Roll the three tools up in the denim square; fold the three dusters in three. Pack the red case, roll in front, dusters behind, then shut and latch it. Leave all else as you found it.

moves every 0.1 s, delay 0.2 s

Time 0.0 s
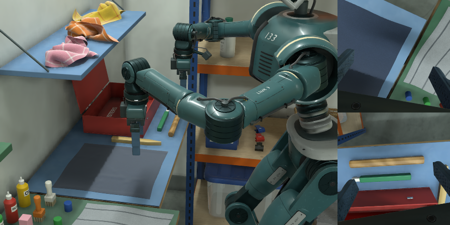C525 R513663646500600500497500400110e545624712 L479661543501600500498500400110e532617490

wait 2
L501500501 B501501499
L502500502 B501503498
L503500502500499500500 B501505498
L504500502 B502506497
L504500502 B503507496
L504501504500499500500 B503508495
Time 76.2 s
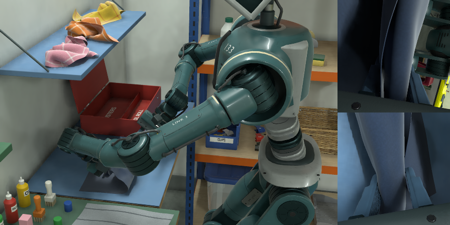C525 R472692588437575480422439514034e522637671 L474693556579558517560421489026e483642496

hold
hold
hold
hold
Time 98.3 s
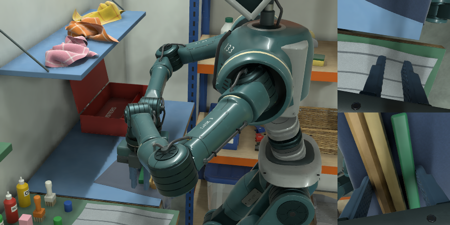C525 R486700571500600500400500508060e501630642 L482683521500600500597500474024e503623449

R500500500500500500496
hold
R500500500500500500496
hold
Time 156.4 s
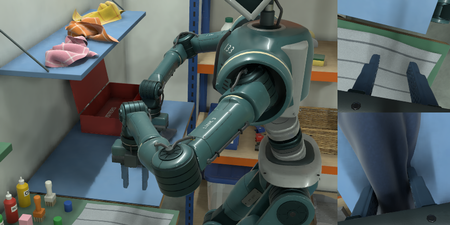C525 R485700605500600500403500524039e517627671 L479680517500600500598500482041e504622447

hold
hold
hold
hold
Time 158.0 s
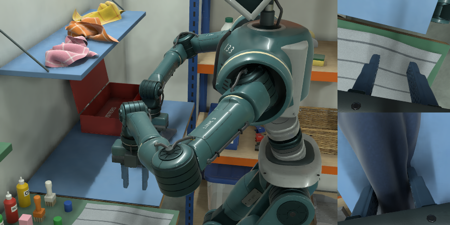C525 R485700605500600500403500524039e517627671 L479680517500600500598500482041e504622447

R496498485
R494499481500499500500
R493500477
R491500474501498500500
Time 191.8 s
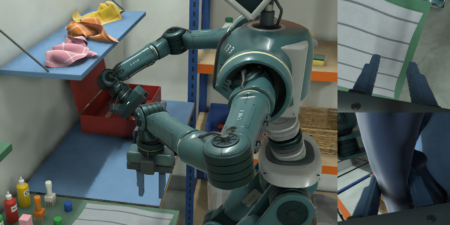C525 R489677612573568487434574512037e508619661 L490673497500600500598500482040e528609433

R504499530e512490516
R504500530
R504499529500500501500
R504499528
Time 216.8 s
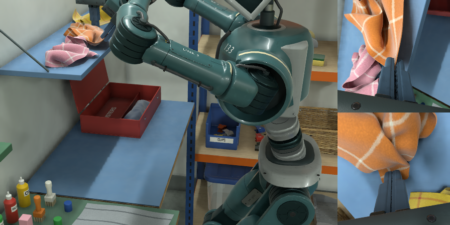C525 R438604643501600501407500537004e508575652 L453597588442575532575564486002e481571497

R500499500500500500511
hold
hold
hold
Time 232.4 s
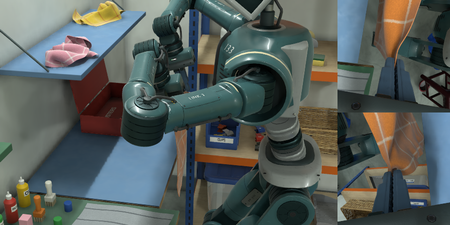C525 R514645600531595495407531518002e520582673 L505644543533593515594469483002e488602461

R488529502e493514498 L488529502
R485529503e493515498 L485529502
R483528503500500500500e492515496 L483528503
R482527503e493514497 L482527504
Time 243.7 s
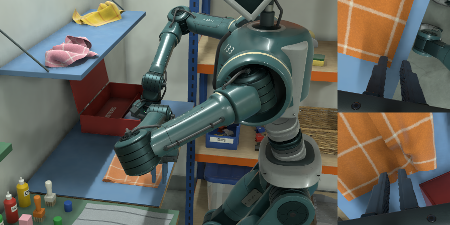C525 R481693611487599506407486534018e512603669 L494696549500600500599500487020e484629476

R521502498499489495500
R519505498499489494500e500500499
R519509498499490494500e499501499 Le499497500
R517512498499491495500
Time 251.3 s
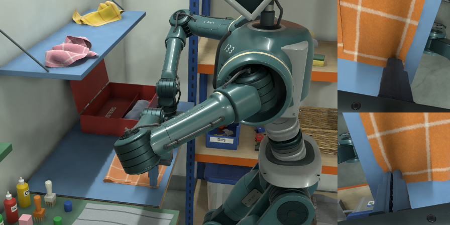C525 R499700609500600501401500516002e514607671 L490699549501600499598499480002e483628476

L500500501500500500511
hold
hold
L499501500
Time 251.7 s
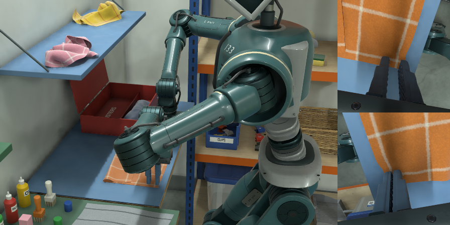C525 R499700609500600500401500516002e514607671 L489698549501600499598499480020e483628476

hold
hold
L500500500
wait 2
L500503500
L500505500500500500503
L500506500
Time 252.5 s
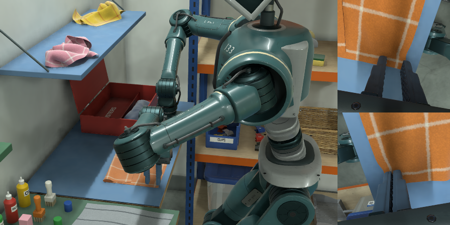C525 R499700609500600500401500516002e514607671 L489698549501600499598499480022e483628476

L499505500
L499503500
L499503500
hold
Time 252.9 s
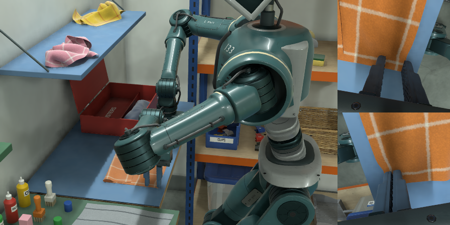C525 R499700609500600500401500516001e514607671 L489700549501600499598499480025e483629476

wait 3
L500503500500500500490
L500503500500500500490
L500503500500500500490
L500503499500500500492
L500503499500500499494
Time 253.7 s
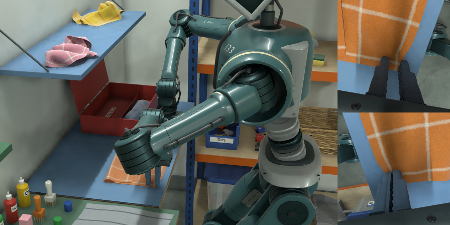C525 R499700609500600500401500516002e514607671 L489700550501600500598499480015e483629476

hold
hold
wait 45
R499496501500500496500 L498494500499500498500
R497488501499500494500 L496486500498500495500
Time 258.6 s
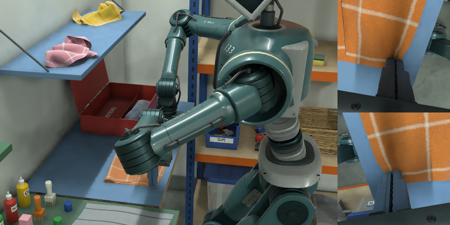C525 R499700609500600500401500516002e514607671 L489700549501600500598499480001e483629476

R493483501498500493500 L494483501499500494500
R494488501499500495500 L495488501499500495500
R497495501500500498500
hold
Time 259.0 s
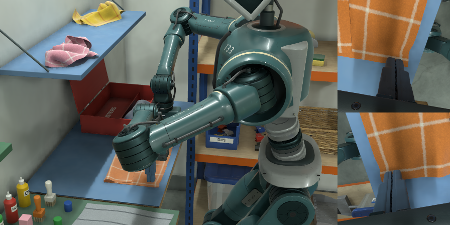C525 R497695609508600499402508516000e514604672 L488695550507600499598493480000e482626476

hold
R494506500501501505500 L496506503501499505500
R489512500501502510500 L492513505502498509500
R493514500 L494516503502498507500
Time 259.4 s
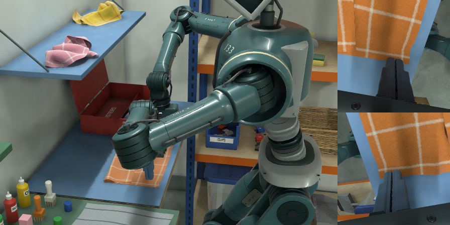C525 R496694609509600499402510516000e514604672 L487694550509600498598491480000e482626477

R498513500500500503500 L498514501
R500509500 L501509500
R501503500500500500500
R504502499 L504503499
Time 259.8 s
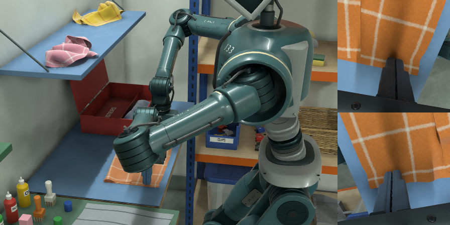C525 R494700609500600500402500518000e513607671 L485700551500600500598500482000e483629478

R507502499 L507503498
R512502498 L511503497
R515502498 L514502496
R516502498 L515503496
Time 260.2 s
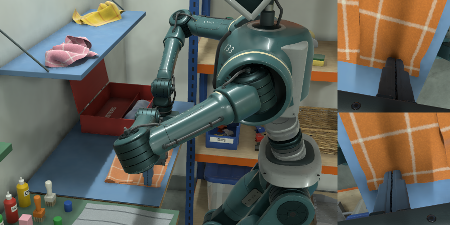C525 R495700609500600500402500518000e513607671 L486700551499600500598501482000e483629477

R516502498 L514503497
R513502498 L512503497
R510502499 L509503497
R506502499 L506503498
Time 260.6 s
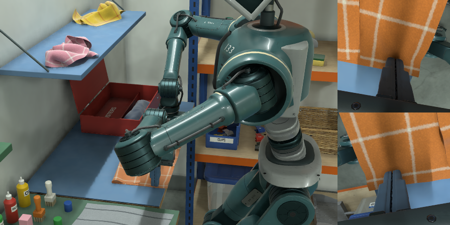C525 R501700608499600500402499518000e514608672 L492700550499600500598501482000e484630476

R504501500500500500510 L504502499499500499510
R502499500500500501500 L503500499500500501500
R501496500501500502515 L501496499501500502517
R501490500501500503500e500492501 L501490499501500503500
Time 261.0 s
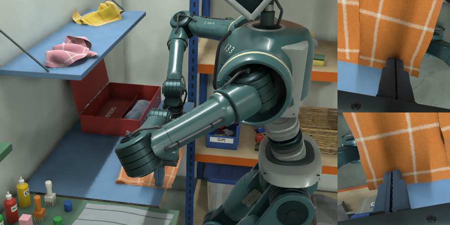C525 R504700607499600500402499518005e514608672 L494700549500600500598500482003e484630476

R501486500501500503500e500489501 L500485499500500503500
R501490501 L500490500500500502500
R500497500
L500500500
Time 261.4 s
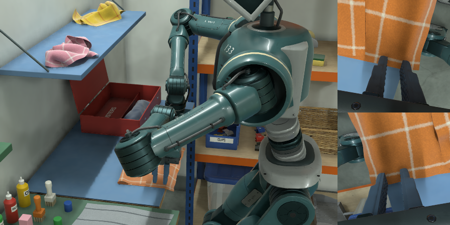C525 R504696607495600501402495518020e515606672 L495696549496600501598505482020e484629475

hold
hold
B497500500
B486500501
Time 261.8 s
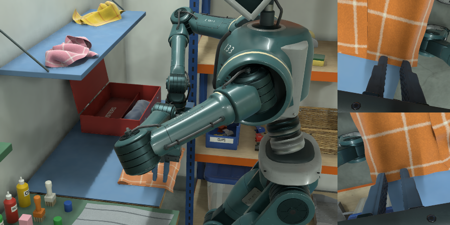C525 R504695607495600501402495518020e515605672 L494695549495600501598505482020e484629475

L501500500 B471500502
B459500502
B456500502
B462499502
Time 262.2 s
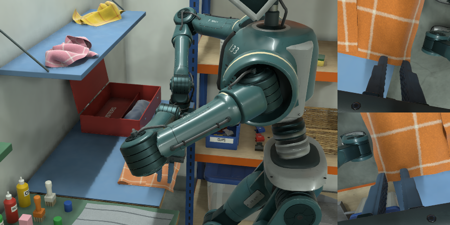C525 R509695606495600501402495518020e520605671 L500695548495600501598505483020e490629474

B476499501
hold
hold
hold
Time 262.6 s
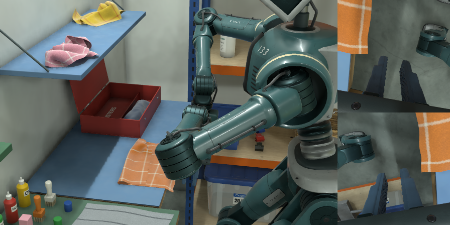C525 R526695603495600501402495517020e536605668 L517695545494600501598506483020e506629471

hold
hold
hold
R496505501501500506512 L496506501501500506512
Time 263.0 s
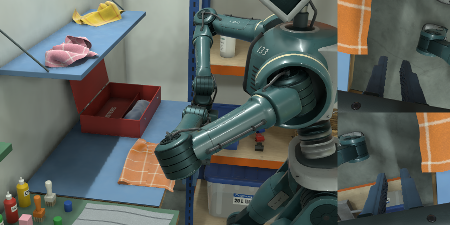C525 R525695603495600501402495517020e535605668 L516695545495600501598505483020e506629471

R493510502502500512523 L492510502502500512523
R492511502502500514500 L491511502503501514500
R491510502502501514522 L490510502503501514522
R491509502503501514500 L490509502502500514500
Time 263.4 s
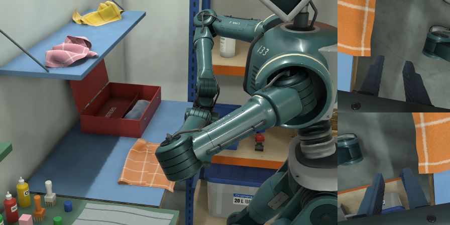C525 R524697604486599503402486517033e535607668 L515697545486599502598514483033e506630472

R490507501503500515509 L490507502502500514509
R490505502502500515500 L490505503503500515500
R490504502502500514505e498513494 L491504502503500515505
R491503502503500514500e496511493 L491503502503501514500e501506504
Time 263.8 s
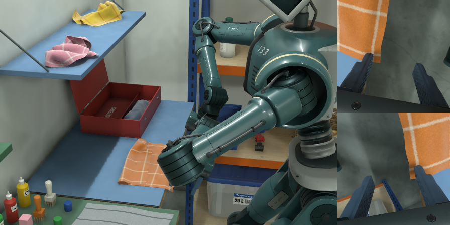C525 R519702605462592507409462516060e535616666 L509701546463592506591538483060e508635473

R491502501503500513500e494509491 L493502504503501512500e485483520
R493502498502500511505e478491473 L494502504503500511505e469457545
R493502501502500510500e462467450 L492501501502499511500e468446562
R492499504502500508500e471471457 L490500498501499510500e479451566
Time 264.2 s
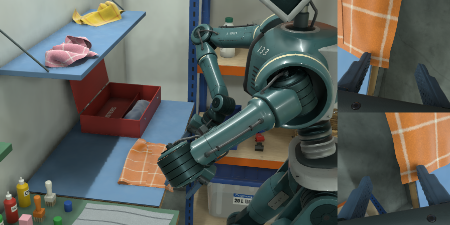C525 R516703605446584510418445515065e533619663 L507703547447584510582554485065e506634477

L492499498501499507500e491469547
R500500501 L497499499500500503500
R500500500500501500500
R500500499 L500501499
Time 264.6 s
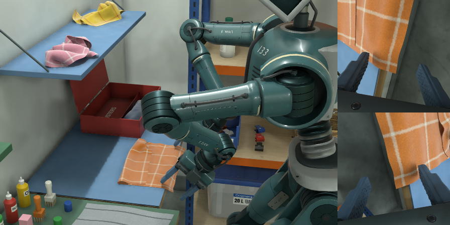C525 R513703606437577511424436514070e523609649 L503703548434574513573567487070e496615501

hold
hold
R496500502500500499500 L497500500
R492500505500500498500e505497509 L492500500500500499500
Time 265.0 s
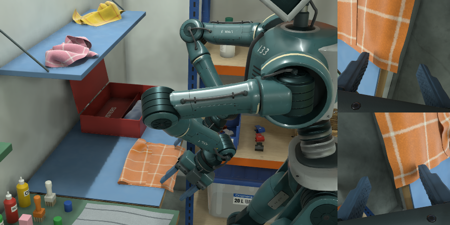C525 R513703605437577512424436514070e523610649 L503703548434574512573567486070e496614502

R489500506500500498500e507497514 L489500500
R488500506500500498500e507497513 L488500500500499499500
R486498505e508497514 L487499501e499494492
R486497504499500499492e509500516 L486498502500500500492e501500487
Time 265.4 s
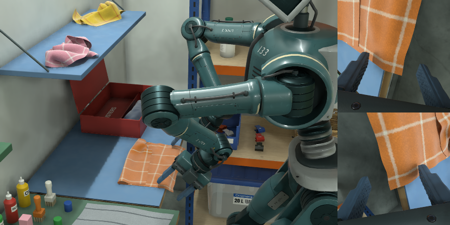C525 R510703607439578512423438514070e524609652 L500703547435575512574566486070e495612500

R491495503e509501514 L490496501e501501486
R496493501500500500484e507502510 L497494500500501500484
R500493500e506503508 L501493500
R502492500500500500492e505501506 L501491500500500500492
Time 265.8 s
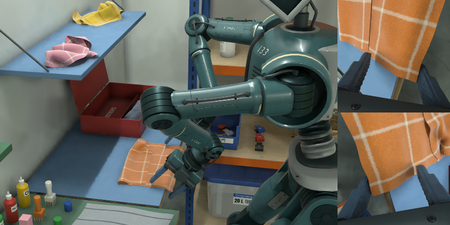C525 R505701609440579512422439515062e528608658 L495702548435575512574566487062e496611496

R503490500e506501507 L501489500
R503490499e505500507 L503488499
R502493500e504500505 L503491499
R501496500
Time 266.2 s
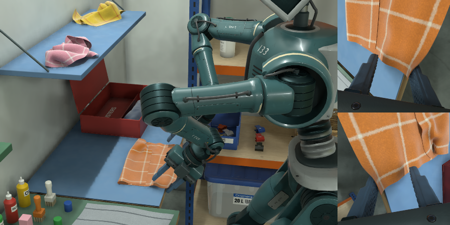C525 R505697609440579512422439515046e531609663 L495697548435575512574566486046e496608494

hold
hold
R500500500500500500460 L500500500500500500460
R500500500500500500460 L500500500500500500460
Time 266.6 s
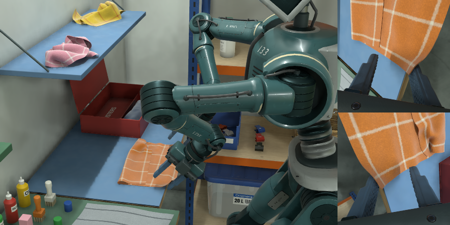C525 R506696609440579512422439515046e531608663 L496696548435575512574566486046e496607494

R500500500500500500460 L500500500500500500460
R500500500500500500465 L500500500500500500465
hold
hold
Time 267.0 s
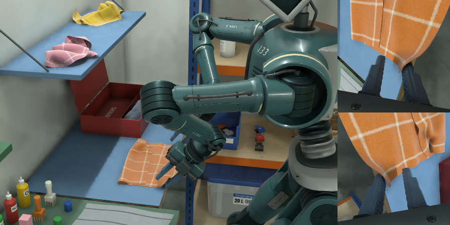C525 R506696609440579512422439515022e531608663 L496696548435575512574566486022e496607494

hold
hold
hold
hold
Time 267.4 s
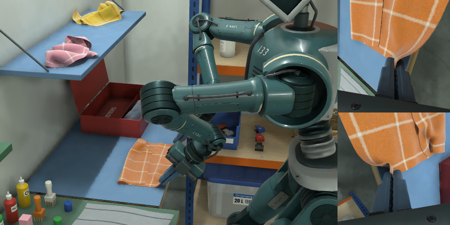C525 R506696609440579512422439515002e531608663 L496696548435575512574566486002e496607494

R497494501499500494500e506494507 L497495500498500494500e500493489
R495488502498500488500e511488515 L495489501497500488500e503486476
R494486501497500486500e508492510 L495487501497500485500e505486474
R493487501497500486500e510489511 L494488501498500485500e506488477
R492489502497499486500e507485508 L493489502498500486500e505487485
